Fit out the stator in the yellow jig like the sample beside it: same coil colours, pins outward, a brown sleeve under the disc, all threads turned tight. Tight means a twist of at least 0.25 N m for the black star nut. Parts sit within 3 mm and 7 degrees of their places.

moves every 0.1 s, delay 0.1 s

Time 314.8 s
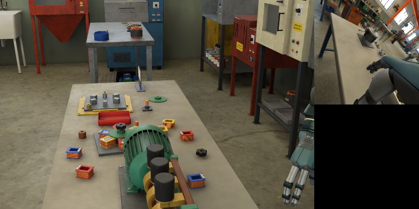C520 R585628449500600500431500428096t515488623i521606624m504606625e632499504

hold
R500502500
R500508500e500508500
R500515500e501516501
R500522500e500522500
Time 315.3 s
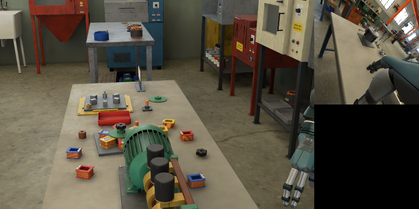C520 R585632449500600500431500428096t515488623i521606624m504606625e632503504

R500526500e498524498
R500525500e498524498
R500523500e499522499
R500520500e500521500
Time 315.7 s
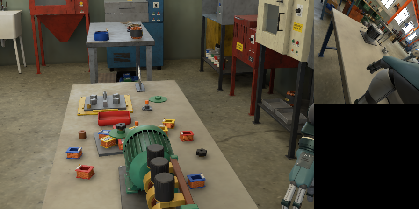C520 R585642449500600500431500428096t515488623i521606624m504606625e632513503

R500521500e500521500
R500521500e500521500
R500519500e501520501
R500520500e501520501
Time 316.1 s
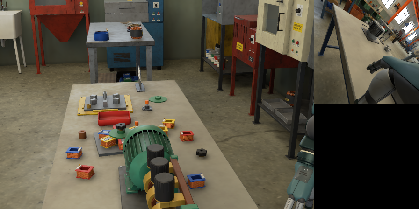C520 R585651449500600500431500428096t515488623i521606624m504606625e632522503

R500518500e502519502
R500512500e503514503
hold
hold
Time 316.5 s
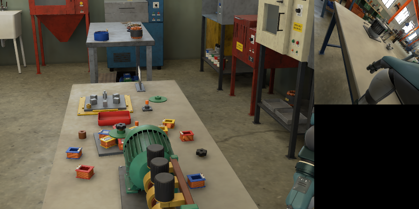C520 R585657449500600500431500428096t515488623i521606624m504606625e633528504

hold
hold
hold
R495497517500502501500t500506501i500494501m500493500
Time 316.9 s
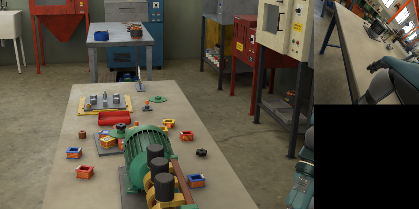C520 R585657449500600500431500428096t515488623i521606624m504606625e633528504

R489492535501505501500t500512501i500488501m500488500
R484487549501508501500t500513501i500486501m500488500
R483485558502509502500t500506500i500496500m500499500
R483485563502510502500t500505500i500498500m500498500
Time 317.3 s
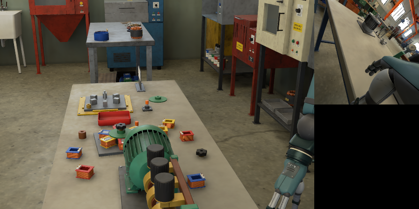C520 R579652467498600502424499435077t515501625i521592626m504595625e632522514

R483485565502510502500i500497500m500495500
R483485566503511502500m500495500
R483486566503511502500i500501500m500500499
R483486566504511502500t500508500i500497500m500499500
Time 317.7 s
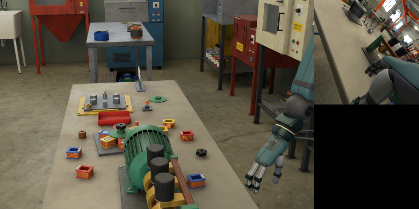C520 R573645494495600505415498448072t515504624i521590626m504592625e635515528

R482487566504512502500t499500500i500501500m500499500
R479489567504512501500t500505500i500496500m500496500
R477491567504512501500t500497500i500500499m500498500
R473493566504512501500
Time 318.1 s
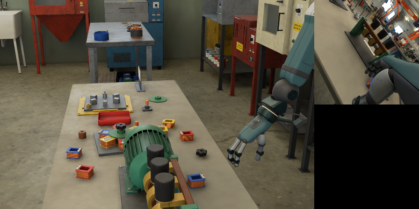C520 R564641521495599511407499464066t515508625i521588625m504589625e636512539

R470495564504512501500i500502500
R468496563504511501500
R467497563504511501500
R467498563503510501500
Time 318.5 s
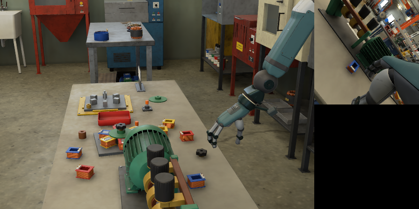C520 R552639547496599516402499479070t515505625i521590625m504589625e631514548

R467499563503509501500
R467500563503509501500
R468501563503508501500
R469501563503508500500
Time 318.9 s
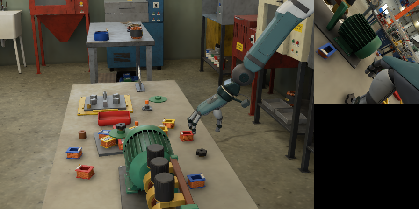C520 R538639572498598520400499493070t515505625i521590625m504589625e624520557

R470501564503507500500
R471501564503507501500
R472502563503507501500
R473502564502506500500
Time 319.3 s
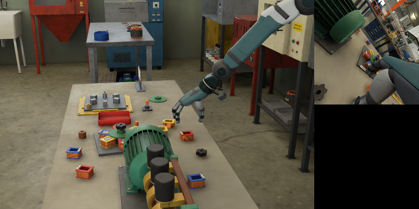C520 R525639599500597524400500503070t515505625i521590625m504589625e616529567

R474502564502506500500
R477503563502506500500
R479504562502505500500
R482504560502505501500
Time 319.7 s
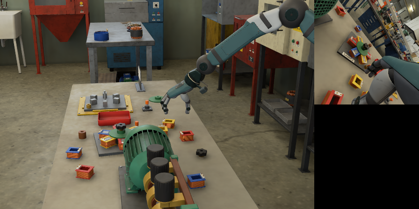C520 R515640625504597526401501512070t515505625i521590625m504589625e610542579

R486505556502505501500
R489507551502504500500
R491509547502504500500
R494514534
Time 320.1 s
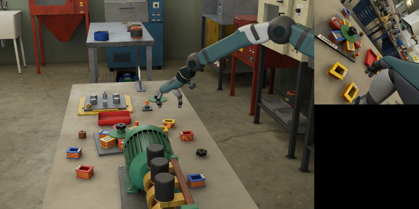C520 R510643647506596527402501519070t515505625i521590625m504589625e606558589

R497517522501502501500
R499512511
hold
hold
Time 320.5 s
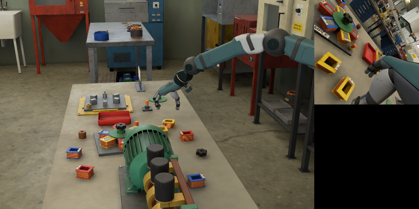C520 R509648653506596528402500521070t515505625i521590625m504589625e605565592

hold
hold
R501514499
R503528499
R503533500501499500500
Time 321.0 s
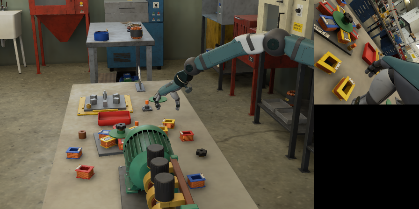C520 R510652653506596528402500521070t515505625i521590625m504589625e604568592

R502529500
R502525499
R501522499500500500500
R500514500
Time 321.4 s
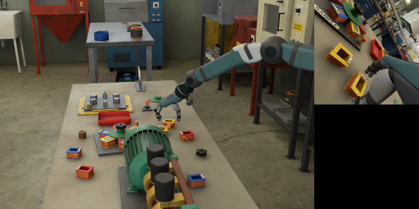C520 R511664653506596529402500520070t515505625i521590625m504589625e603575593

hold
hold
hold
Rt500505500i500494500m500494500
Rt500511500i500488500m500488500
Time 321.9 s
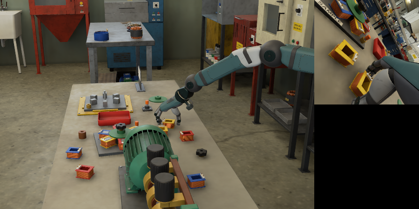C520 R511666653506596529402500520069t515505625i521589625m504589625e603576593

Rt500511500i500488500m500488500
Rt500510500i500488500m500488500
Rt500505500i500495500m500501500
Rt500504499i500498499m500500499
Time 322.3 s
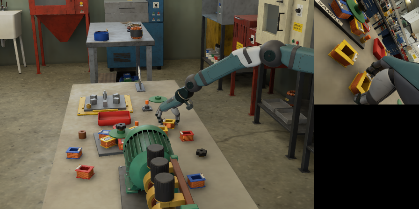C520 R511666653506596529402500520048t515513625i521577626m504577626e603576593

Rt501511499i500495499m500498499
Rt501515498i500491499m500494499
R500497500
R500483500t501516497i499488498m500493499
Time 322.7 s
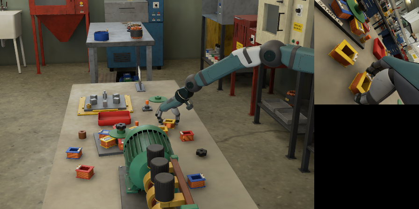C520 R511666653506596529402500520048t515515624i521577626m504578625e603576593

R500467500
R500457499
R501454499t501517498
R500453500
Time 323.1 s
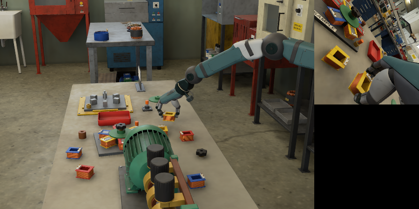C520 R511652653505596529402500520047t515515624i521576625m504577625e605564591

R500453501
R500454500
R500454500
R500453500
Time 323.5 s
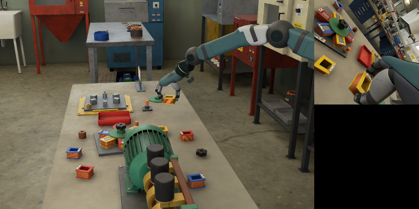C520 R511633653506596529402500520047t515515625i521576625m504577625e608555590

R500453500
R501454500
R501455500
R500460500
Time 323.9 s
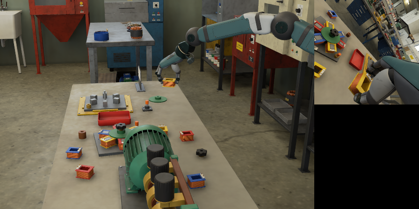C520 R511613653506596529402500520047t515515625i521576625m504577625e611548588

R500468500
R500481500
hold
hold
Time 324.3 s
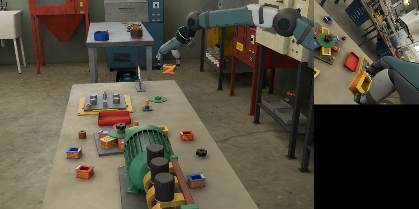C520 R511602653506596529402500520047t515515625i521576625m504577625e611547588

hold
hold
B500500504
B500500511
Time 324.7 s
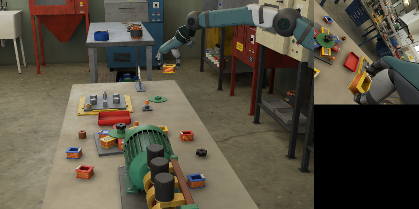C520 R511602653506596529402500520047t515515625i521576625m504577625e611547588

B500500520
R500499499 B500500528
R500499499t500517497 B500500536
R500499499 B500500543
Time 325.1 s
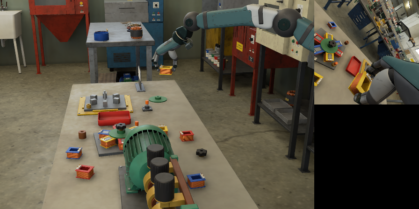C520 R505602641504596529401500513047t515515625i521576625m504577625e609547582

R500499499 B500500550
R500499499 B500500556
R500499499 B500500562
B500500567
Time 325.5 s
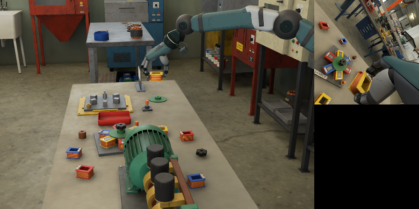C520 R494602612499596529400500498047t515515624i521576625m504577625e606547569

B500500572
B500500576
R500499499 B500500579
B500500582
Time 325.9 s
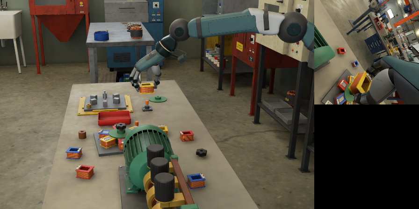C520 R487602569493596528403500476047t515515624i521576625m504577625e606547551

B500500584
R501499500 B500500584
B500500583
B500500582
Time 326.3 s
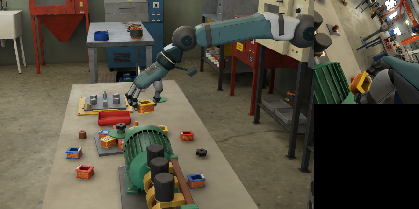C520 R490602519486596526412500453047t515515624i521576625m504577625e610547531

B500500582
B500500579
B500500576
B500500572
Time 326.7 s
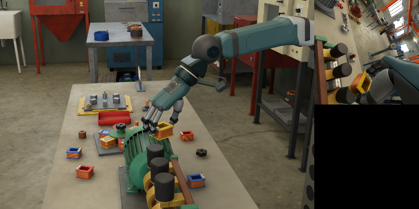C520 R505602474480596522426500433047t515515624i521576625m504577625e618547515

B500500568
R500499500 B500500562
B500500556
B500500549
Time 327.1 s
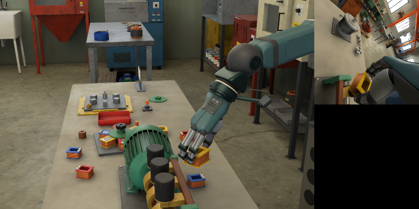C520 R526602440477596517441500420047t515515624i521576625m504577625e628547503

R500499501 B500500542
B500500536
B500500528
B500500520
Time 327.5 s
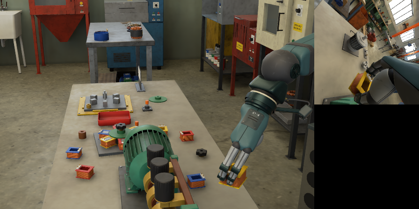C520 R541602422475596514451500413047t515515624i521576625m504577625e634547497

B500500512
R499499501
B497500500
B491500498
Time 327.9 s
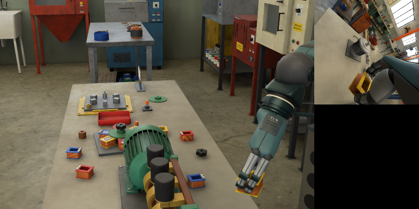C520 R545602418474596514453500412047t515515624i521576625m504577625e635547496

B484500497
B479500496
B473500495
R501499500 B468500495
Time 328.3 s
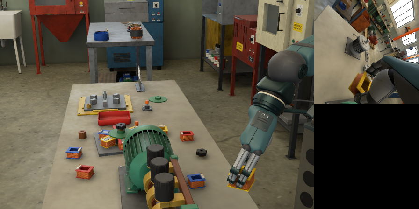C520 R540602425474596514453500412047t515515624i521576625m504577625e630547504

B462500494
B458500493
B453500493
B449500492
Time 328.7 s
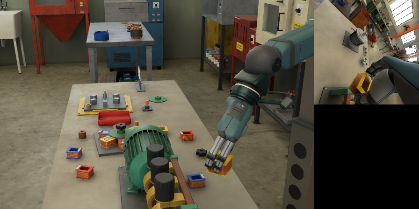C520 R529602442474596514451500413047t515515624i521576625m504577625e621547521

B444501491
B440501490
B437501492
B434500493
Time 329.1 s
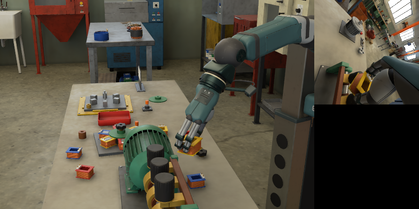C520 R514602468475596515449500414047t515515624i521576625m504577625e607547545

B431501491
B429501489
B428501489
B427501491
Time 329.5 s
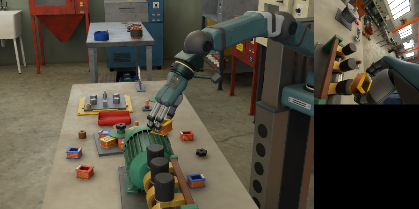C520 R497602499475596516446500416047t515515624i521576625m504577625e592547574

B425501490
B425501490
B426501490
B426501490
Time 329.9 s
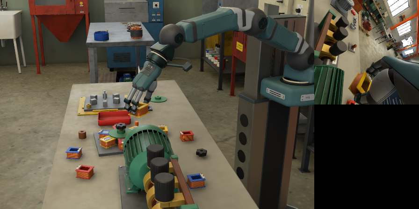C520 R479602534476596516444500417047t515515624i521576625m504577625e577547605

B427501490
B429501490
B431501491
B433500491
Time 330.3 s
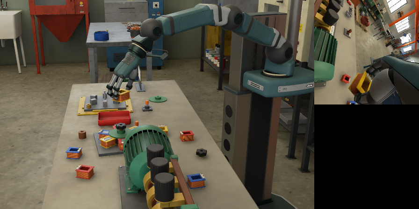C520 R464602567476596517441500419047t515515624i521576625m504577625e563547635

B435500491
B438500490
B443501490
B448500492
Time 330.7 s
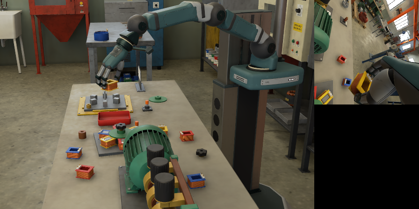C520 R451602597477596518439500421047t515515624i521576625m504577625e552547662

B451500494
B455500494
B461500493
B466500495
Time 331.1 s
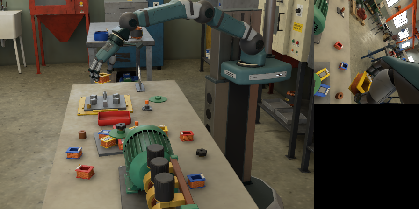C520 R441602620477596518437500422047t515515624i521576625m504577625e545547681

B471500496
B476500496
B482500497
B488500498
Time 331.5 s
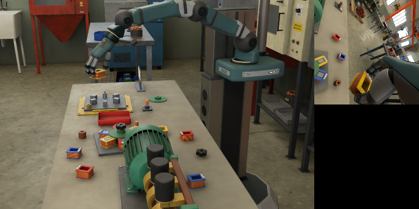C520 R436602633477596518436500423047t515515624i521576625m504577625e541547692

hold
B495500494
Rt499517497i500490498m500493498 B486500481
R499499503 B473501464
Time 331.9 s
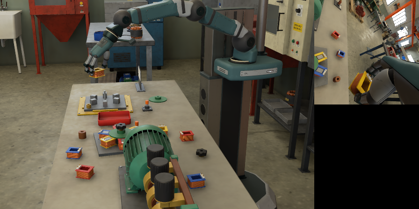C520 R434602637477596519435500424047t515515624i521576625m504577625e539547697

B461502449
R499499503 B453503439
B450503435
B451503435
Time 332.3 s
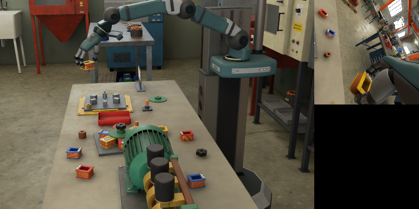C520 R415602684481596522424500435047t514514624i521576625m504577625e527548727

Rt501517498i500490499 B455503442
B463502453
R501499498500500500500 B475501468
R501499497 B488501485
